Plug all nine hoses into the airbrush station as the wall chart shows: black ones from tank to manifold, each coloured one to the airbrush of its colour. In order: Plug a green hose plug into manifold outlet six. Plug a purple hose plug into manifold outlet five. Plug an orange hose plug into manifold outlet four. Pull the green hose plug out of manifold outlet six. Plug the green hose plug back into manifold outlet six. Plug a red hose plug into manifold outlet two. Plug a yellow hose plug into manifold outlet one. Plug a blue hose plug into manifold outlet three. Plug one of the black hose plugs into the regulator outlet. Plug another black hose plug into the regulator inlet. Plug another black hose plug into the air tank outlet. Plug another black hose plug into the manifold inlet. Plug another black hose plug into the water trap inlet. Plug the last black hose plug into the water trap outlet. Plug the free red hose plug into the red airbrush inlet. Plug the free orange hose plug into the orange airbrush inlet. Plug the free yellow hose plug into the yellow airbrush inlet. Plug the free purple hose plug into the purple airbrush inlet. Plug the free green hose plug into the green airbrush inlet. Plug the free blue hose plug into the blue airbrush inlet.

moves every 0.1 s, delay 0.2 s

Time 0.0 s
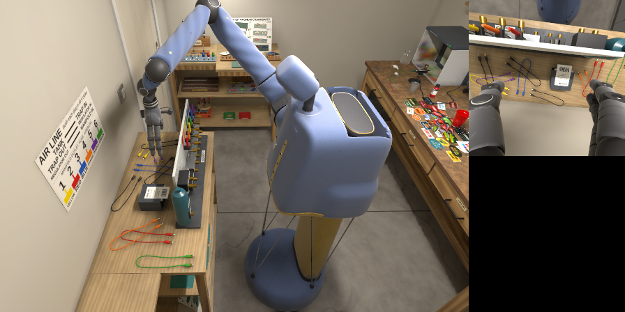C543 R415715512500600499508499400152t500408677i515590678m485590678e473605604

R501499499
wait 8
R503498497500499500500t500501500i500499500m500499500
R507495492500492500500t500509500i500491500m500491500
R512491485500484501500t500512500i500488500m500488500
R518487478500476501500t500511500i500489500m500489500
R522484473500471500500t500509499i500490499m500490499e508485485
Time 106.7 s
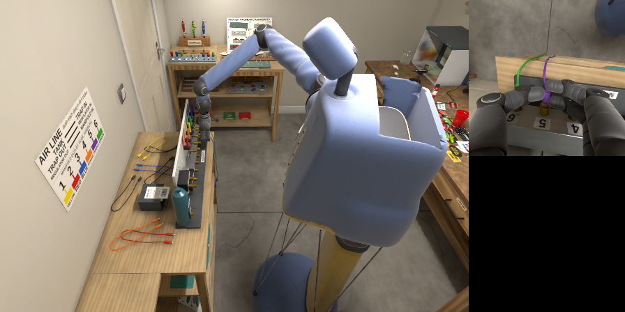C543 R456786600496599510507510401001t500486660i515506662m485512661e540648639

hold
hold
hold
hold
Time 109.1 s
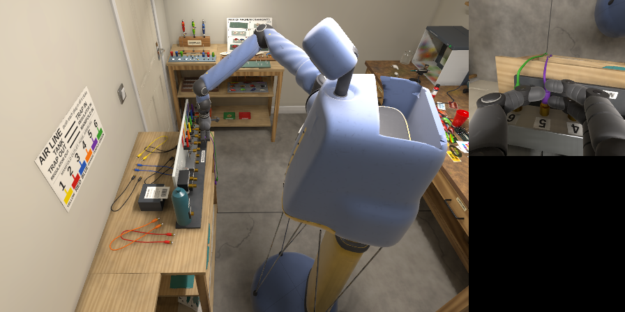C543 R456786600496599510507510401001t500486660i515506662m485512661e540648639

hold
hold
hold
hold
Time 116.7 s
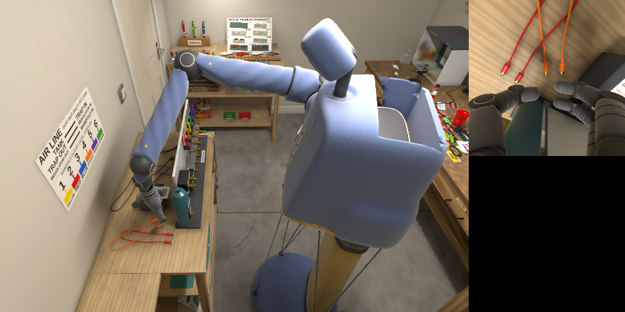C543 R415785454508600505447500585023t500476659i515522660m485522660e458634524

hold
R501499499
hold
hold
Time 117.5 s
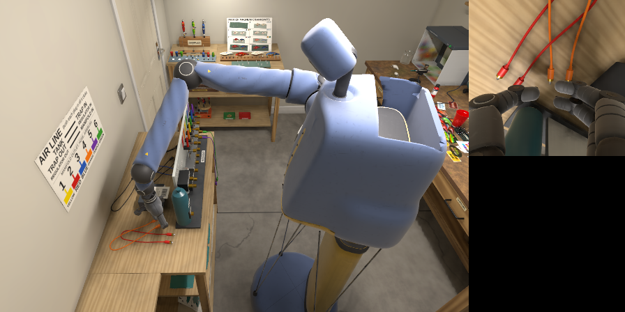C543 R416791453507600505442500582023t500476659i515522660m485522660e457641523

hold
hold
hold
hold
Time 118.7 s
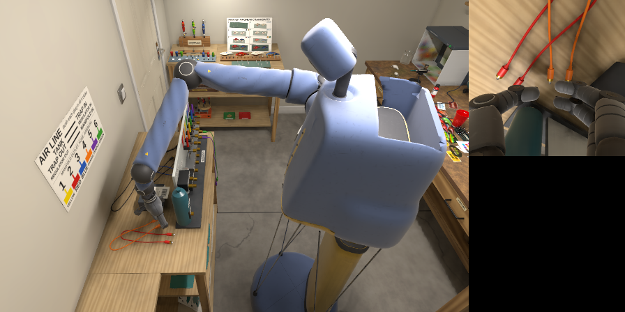C543 R416791453507600505443500582023t500476659i515522660m485522660e457641523

hold
hold
hold
hold
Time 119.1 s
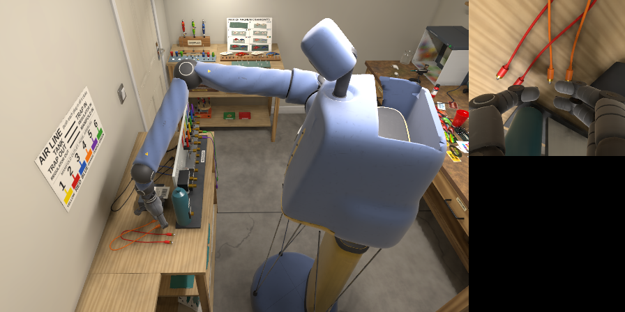C543 R416791453507600505443500582023t500476659i515522660m485522660e457641523

hold
R500500499t500501500i500499500m500499500
R494506496500499500500t500502500
R487513493t500505498i500497499m500497499
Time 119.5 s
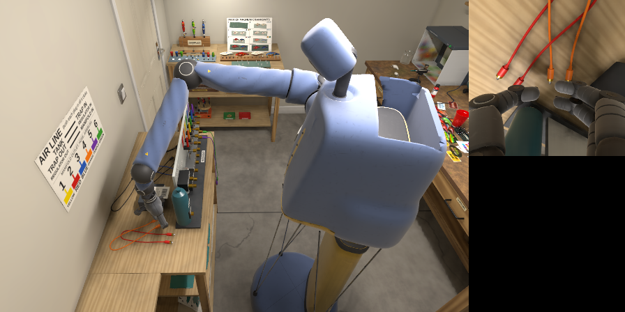C543 R416791453507600505443500582023t500476659i515522660m485522660e457641523

R485517492t500502499i500499499m500499499e497527488
R487517494500499501500t500504498i500496498m500496498e498531495
R493514497t500498501i500500501m500500501e499524498
R498510498
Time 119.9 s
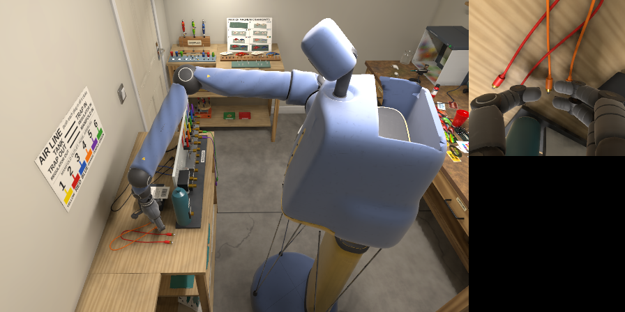C543 R411796451507600505442500581018t500480657i515520659m485521659e456647519

R504506495500498500500
R506500491500497500500
R508500488500495501500
R508499487500495501500
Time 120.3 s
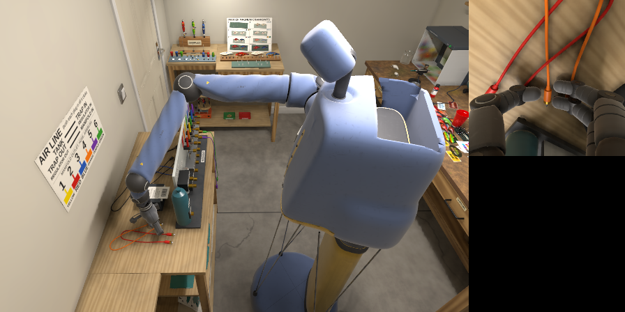C543 R409801450507600505441500581019t500479658i515520660m485520660e456653518

R506499491500497500500
hold
R500501502
R499502503
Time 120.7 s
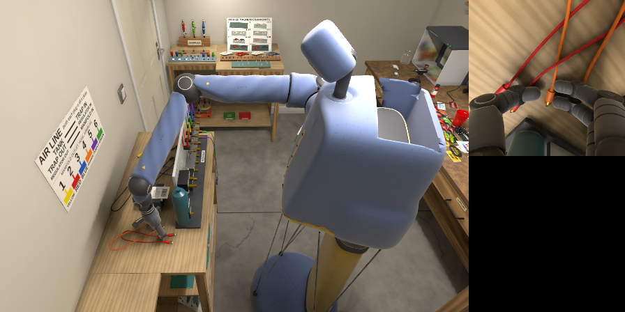C543 R412801445506600505436500577020t500478658i515520660m485520660e456653516

R499503502
R500503500
R500503500m500501500
hold
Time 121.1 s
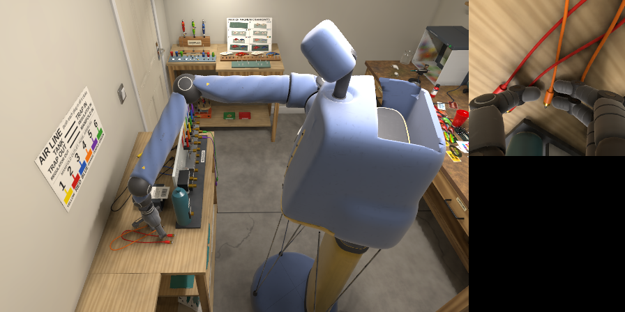C543 R412802446506600505436500577019t500478658i515520660m485520660e456653516

Rm500502501
hold
Rm500503501
Rm500503502
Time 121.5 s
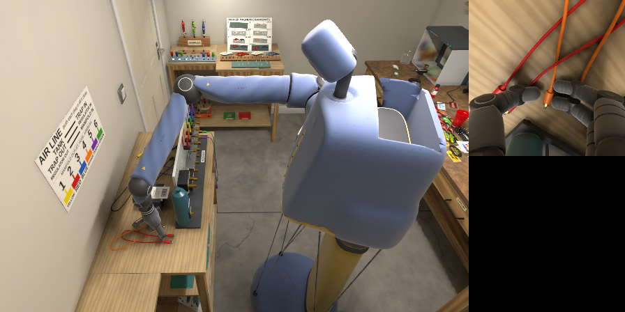C543 R412802446506600506436499577019t500478658i515520660m485519659e456654515

Ri500501500m500504502
hold
Rm500504502
Ri500502501
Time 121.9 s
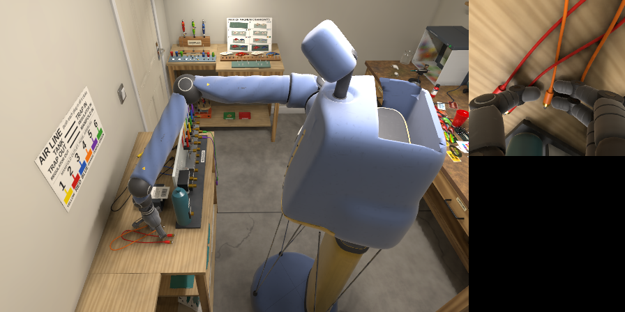C543 R412802446506600506436499577019t500478658i515520660m485519659e456654515

Rm500505502
R499500501t500500501m500505503
R498500502
R498500502i500501501
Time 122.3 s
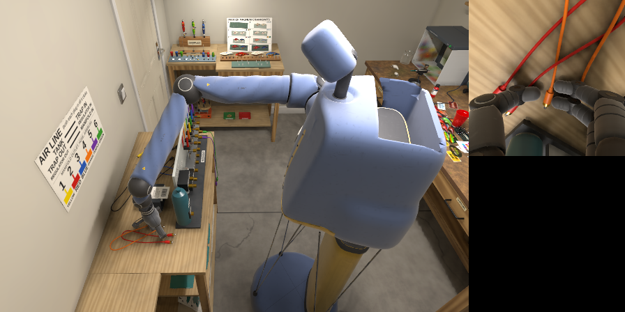C543 R412802446506600506436499577019t500478658i515520660m485519659e456654515

Ri500500501m500501501
Rm500499499
Rt500501499m500498499
Rm500498498
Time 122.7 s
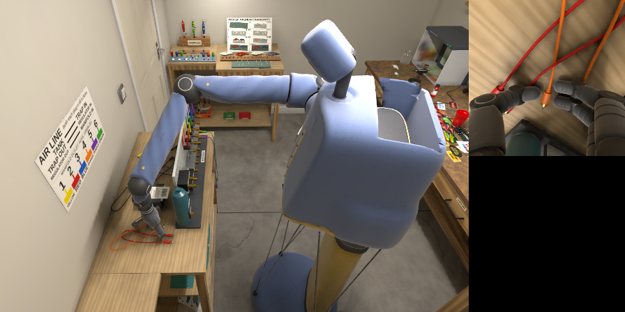C543 R411802447506600505436500577022t500477659i515521660m485523662e456654516

Rm500498499
hold
hold
hold
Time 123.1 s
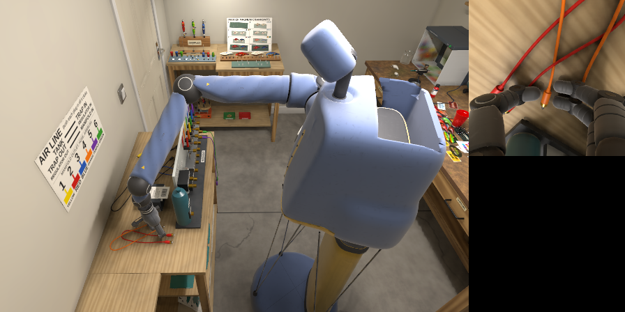C543 R411802447506600505436500577020t500478659i515520660m485521660e456654516

hold
hold
Rt500505500i500496501m500495500
hold
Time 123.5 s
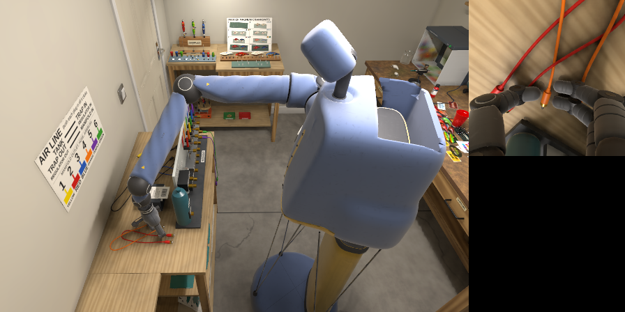C543 R411802447506600505436500577020t500478658i515520660m485520660e456654516

Ri500495500m500495500
Rt500503500i500495500m500495500
Rt500503500i500495500m500495500
Rt500503500i500496500m500495500
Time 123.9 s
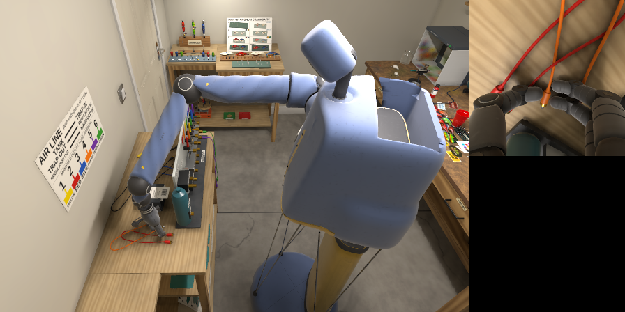C543 R411802447506600505436500577011t500483658i515517660m485516660e456654516

Rt500498500i500495501m500500499
Ri500495500m500501499
Ri500495500
Ri500495500
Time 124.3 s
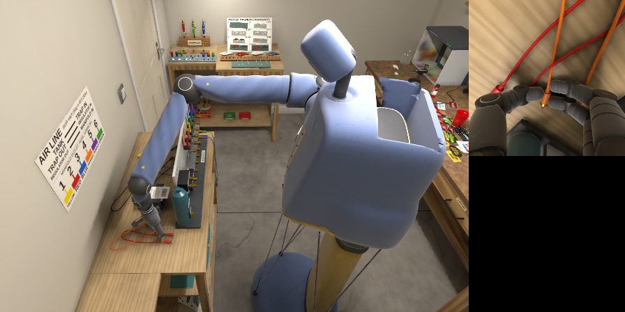C543 R411802447506600505436500577007t500484659i515513660m485513661e456654516

Ri500495500
Ri500495500
Ri500495500
Rt500505498i500498498m500497499
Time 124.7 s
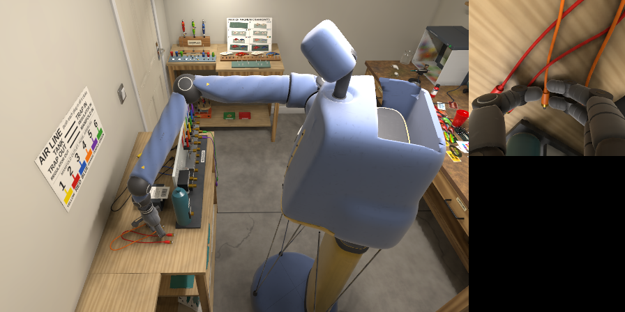C543 R411802447506600505436500577008t500481659i515509660m485514660e456654516

Rt500512494i500493495m500492496
Rt500519490i500488492m500487493
Rt500519489i500486491m500486492
Rt500517490i500486492
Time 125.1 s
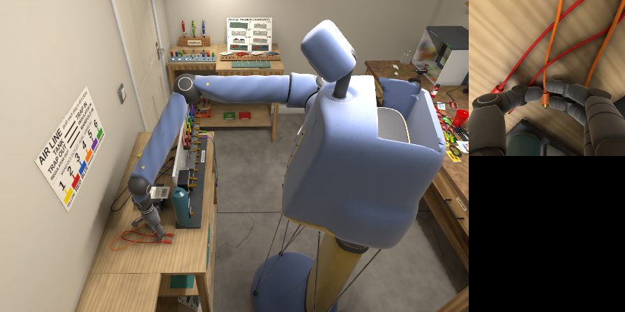C543 R411802447506600505436500577005t500483658i515507660m485513660e456654516

R501498500m500486493
R501495500i500486492
R501492500t500516490
R501489499t500513493i500488494m500489495
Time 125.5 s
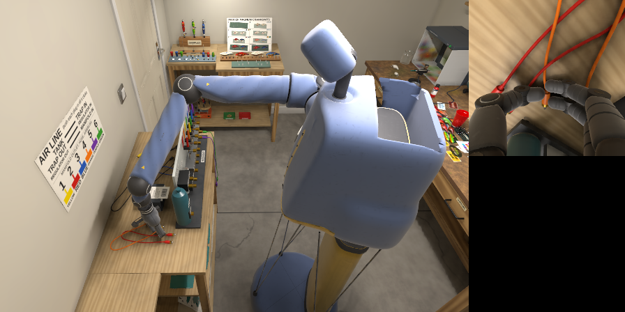C543 R411802447506600505436500577002t500485658i515506660m485513659e456653516

R501486499i500489494
R501484499
R501486500i500489493m500489494
hold
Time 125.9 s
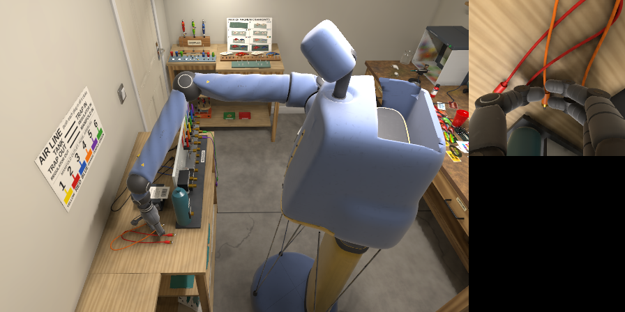C543 R411798447506600505436500577002t500485659i515506660m485512660e456651517

hold
Rt500514491i500488493m500488494
Rt500514492
hold
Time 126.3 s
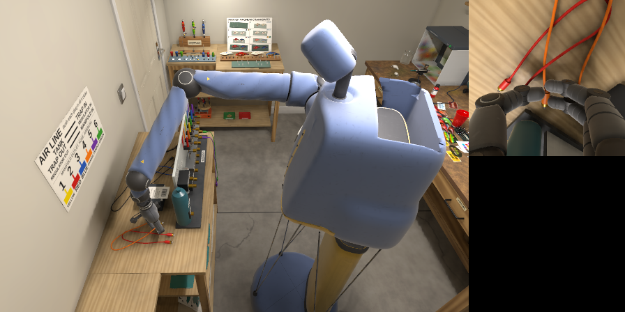C543 R411795447506600505436500577001t500485659i515506660m485512660e456648518

hold
R501499500
hold
hold
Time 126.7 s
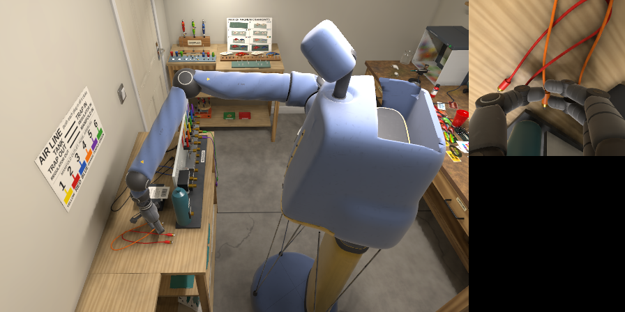C543 R411795447506600505436500577001t500485659i515505660m485512661e456648518

hold
R501487499
R501475499501501500500
R502464499501508500500t500515491m500487493
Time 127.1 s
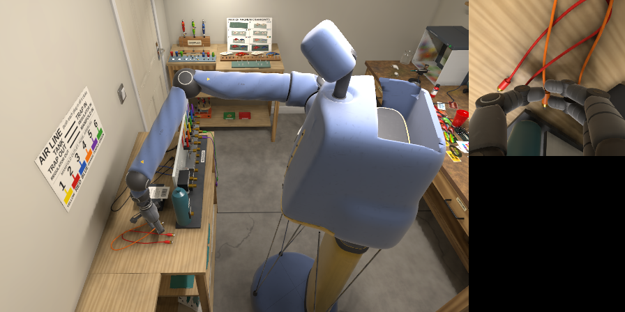C543 R411795447506600505436500577001t500485659i515505660m485512661e456648518

R505459498500518500500i500487492
R505453498500530500500t500516490i500486492m500486492
R505451498500539500500t500518488i500485490m500484491
R504451499500543499500t500519488i500484490
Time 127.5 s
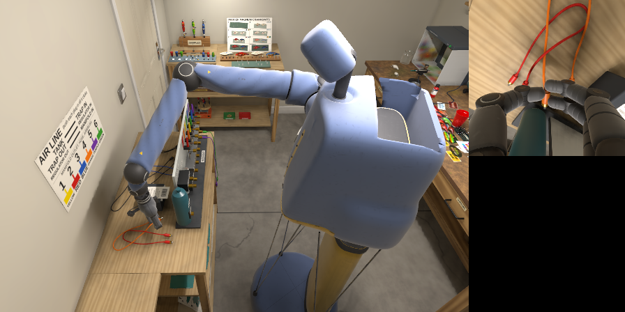C543 R412782447506600505446500584001t500485659i515505661m485513661e457640522

R503451500500544499500
R501451502500544499500
R499451503501544500500e507481517
R496451504501545500500e509466511
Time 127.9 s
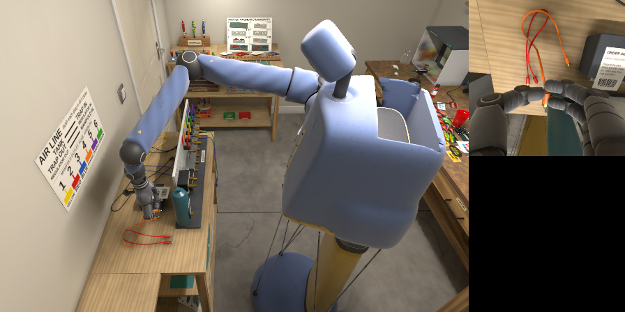C543 R413762447508600500502500600001t500486659i515505661m485513661e459635533

R495450503500544499500e510461507
R493450502500544499500e510466507
R491450502500544500500e511468507
R489450503499544499500e510475509
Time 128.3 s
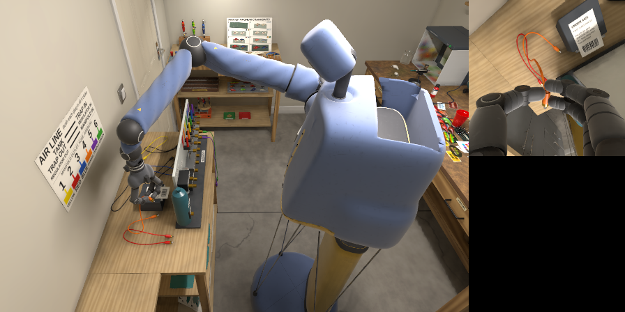C543 R412741449506600495562500578000t500486659i515505661m485513661e463623540

R489450504498543499500e512472508
R489450504497542499500e512476511
R490450503497542500500e513475510
R491456503497537500500t500519487m500483490e512477507
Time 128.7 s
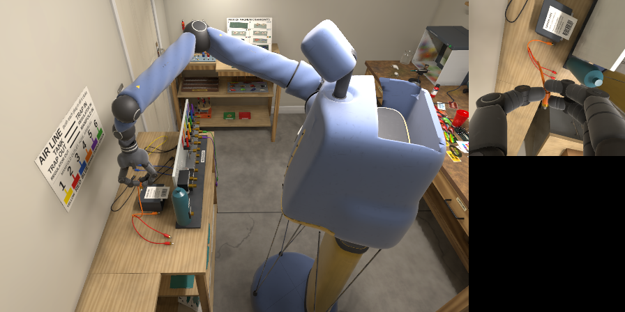C543 R407721450502600491597500525000t500486659i515505661m485513661e468610544

R493463502497530500500e509484506
R494473501498522500500
R496482501499515501500
R498487499499511501500
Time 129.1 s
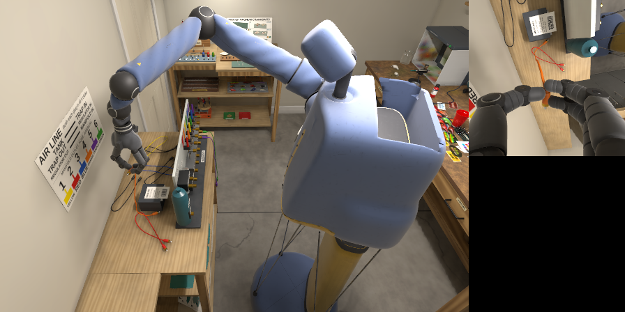C543 R403702452496599486596500472000t500486659i515505661m485513661e473600549

R499488499499509500500
R499489500500508500500e502494499
R499488500500508501500t500516490i500487492m500485492e504489497
R499488500500508501500t500514491i500488493m500487493e505488498
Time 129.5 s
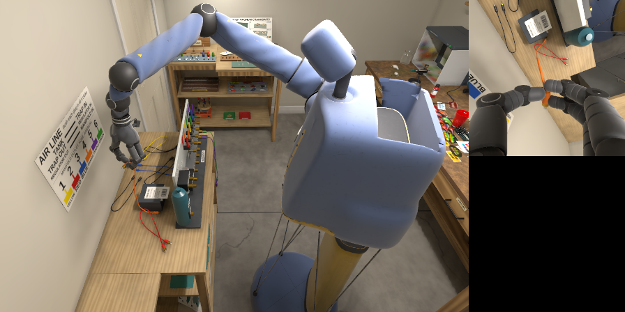C543 R401696452493599485589500454000t500486659i515505661m485513661e474599550

R499489500500508501500e505490498
R499488500499509500500e503493499
R499489500499509500500
R498487501499510501500t500515490i500487492m500486492
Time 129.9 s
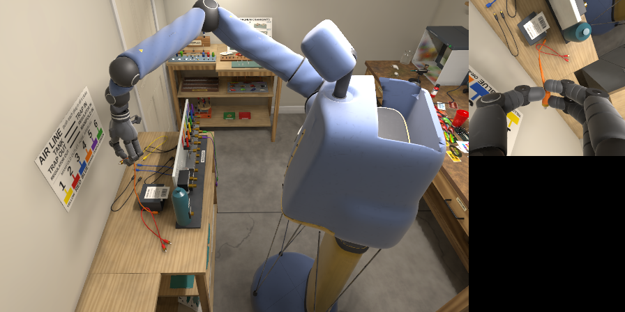C543 R401692453490599486584500445000t500486659i515505661m485513661e477593550

R498483501500513501500t500514491i500488492m500487493
R498474503499521502500t500515491m500486493e508484497
R497465504499528503500t500517489i500486491m500485491e514474495
R497456507499535503500t500518488i500485490m500483491e514474494
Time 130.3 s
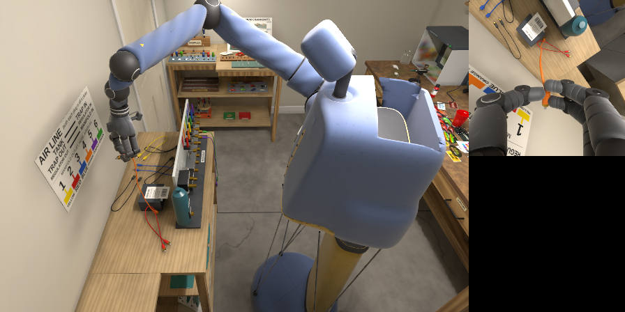C543 R399686454487598486573500432000t500486659i515505661m485513661e478591551

R498451507499539504500t500519487i500484489m500482490e512475490
R498451507499537504500e519464482
R499452506500530504500e527453474
R501443503500518504500e529455477
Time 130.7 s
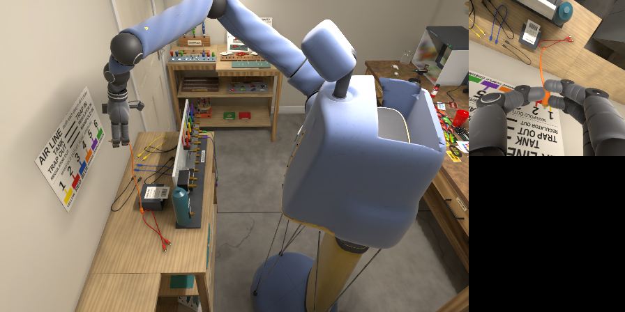C543 R398672457479597491539500408000t500486659i515504661m485513661e485579549

R502433499500506505500e527464485
R502428499501501506500t500518488i500485491m500483491e526470489
R502426499501500506500t500515490i500488492m500486492e525472488
R502428498500500506500e524474486
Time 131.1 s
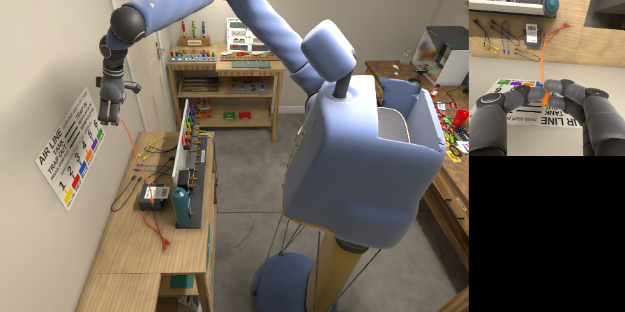C543 R397646459470595499504500400000t500486659i515504661m485513661e497561541

R501433497500500506500t500516490e523476485
R501444497501500505500t500517489i500486491m500484491e526474480
R501453497501500504500m500485491e529472477
R502466498t500515491i500488493m500487493e525477480
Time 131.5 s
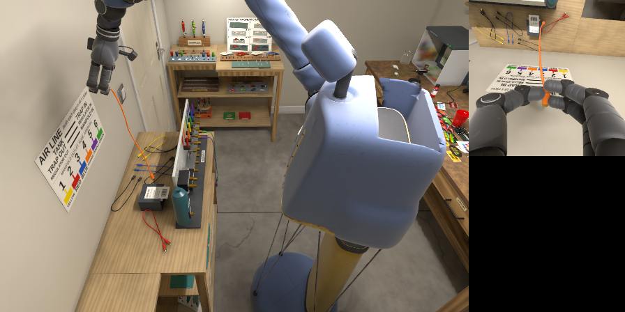C543 R398616460462592498504500400000t500486660i515504661m485512661e509549537

R502476499500500502500e516487488
R501488500
hold
R499499499
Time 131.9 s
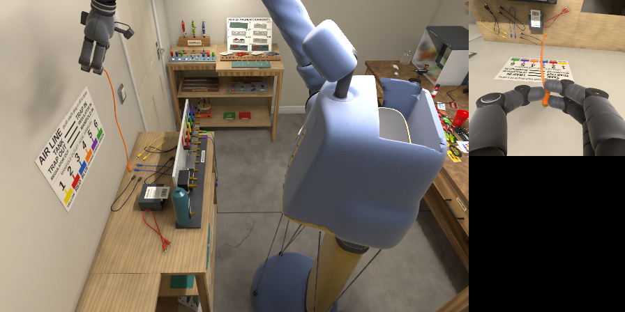C543 R398601459458591499504500400000t500486660i515504661m485512661e520539529

hold
hold
hold
hold
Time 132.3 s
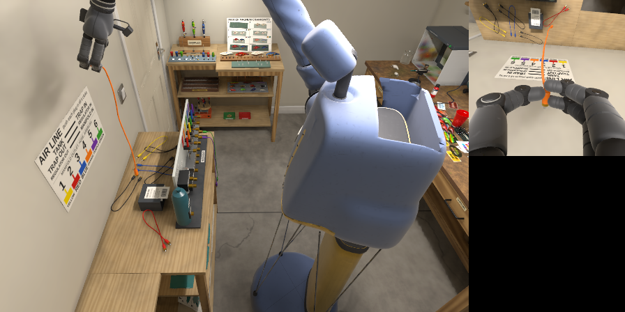C543 R397600460458591498504500400000t500486660i515504661m485512661e520539529

hold
hold
R501500498
hold
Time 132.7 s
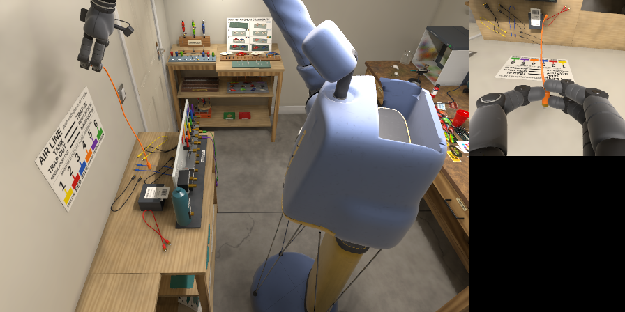C543 R398600459458591498504500400000t500486660i515504661m485512661e520539529

hold
hold
hold
hold
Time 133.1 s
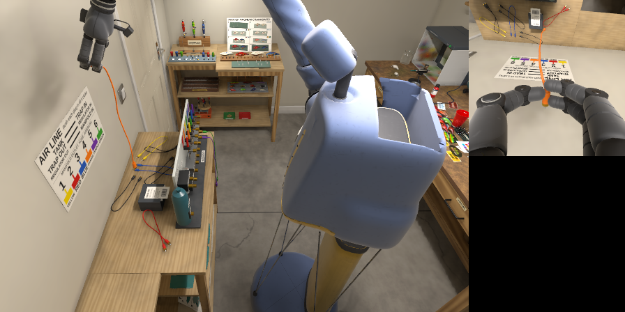C543 R398600459458591498504500400000t500486660i515505662m485513662e520539529

hold
hold
hold
hold
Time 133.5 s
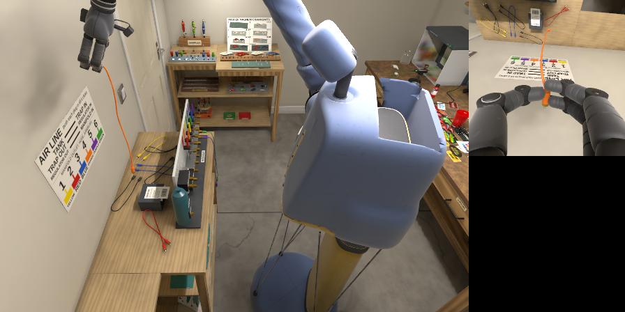C543 R398600459458591498504500400000t500486660i515505662m485513662e520539529

hold
hold
hold
hold
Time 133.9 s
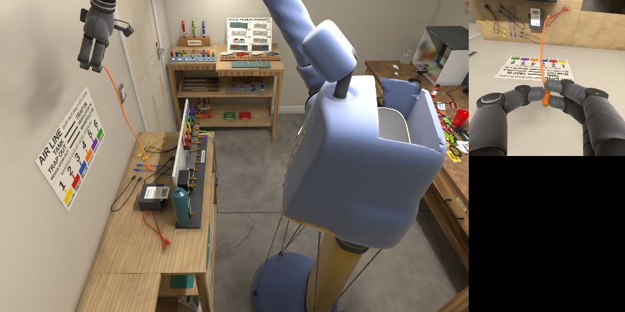C543 R398600459458591498504500400000t500486660i515505663m485513662e520539529

hold
hold
hold
hold
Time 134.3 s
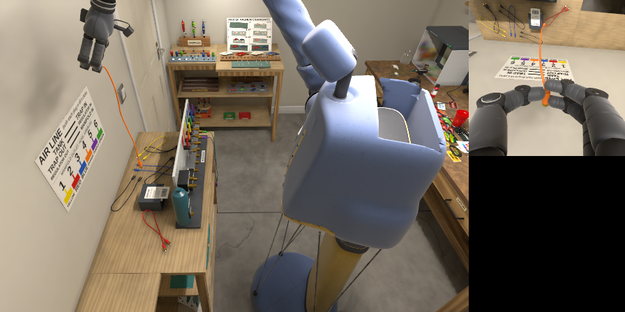C543 R398600459458591498504500400000t500486660i515505663m485513662e520539529

hold
hold
hold
hold
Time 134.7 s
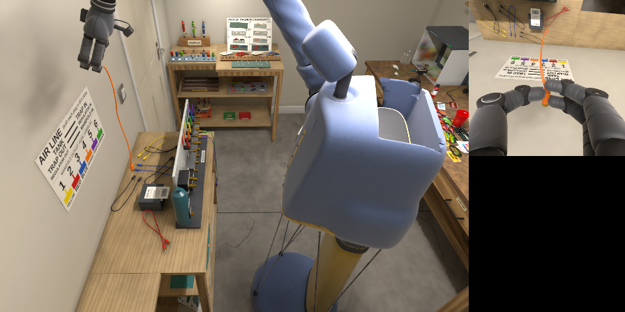C543 R398600459458591498504500400000t500486660i515505663m485513662e520539529

hold
hold
hold
hold
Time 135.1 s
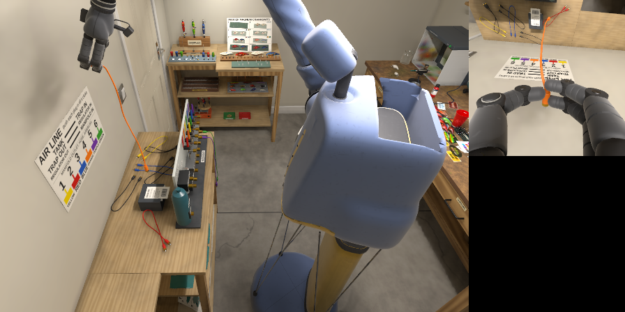C543 R398600459458591498504500400000t500486660i515505663m485513662e520539529

hold
hold
hold
hold
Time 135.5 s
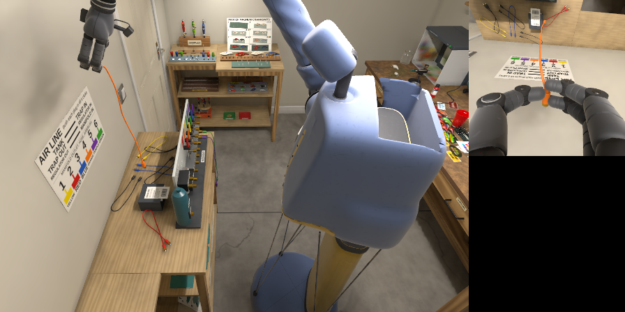C543 R398600459458591498504500400000t500486660i515505663m485513662e520539529

hold
hold
hold
hold
